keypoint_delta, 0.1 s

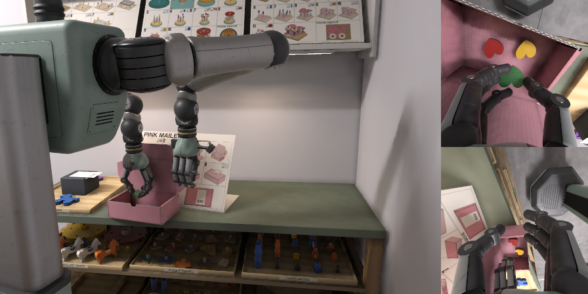R -109 342 1110, -1 100 8, -39 7 -92, 30, tips 0 -25 145, 23 23 147, 0 23 147, -23 23 147. L -310 420 1243, 2 100 7, -100 1 9, 37, tips 0 23 145, 23 -14 144, 0 -31 147, -23 -9 142. Base. Camera 508, 0 21 98, 100 2 0

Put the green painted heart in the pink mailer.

R500500500502500504498500496t500500501i500500500m500500500r500500500 L500536501517500501487499503t500480493i500503499m500530490r500500500 B500500500
